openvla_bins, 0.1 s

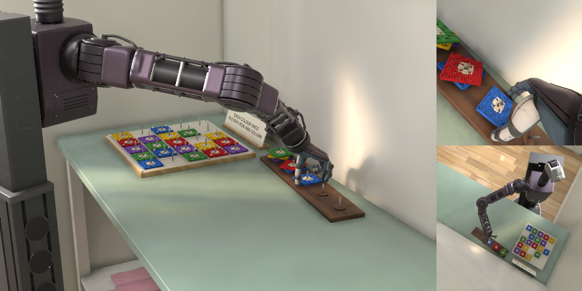R 243 88 1775, 1 94 34, 90 -16 40, 69, tips 13 -2 104, 20 80 105, 6 80 105, -8 34 55, -18 33 50. Base. Camera 717, -1 -94 -34

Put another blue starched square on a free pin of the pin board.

128 128 128 128 128 128 197 128 133 128 128 124 128 128 124 128 128 128 128 128 128 128 128 128 128
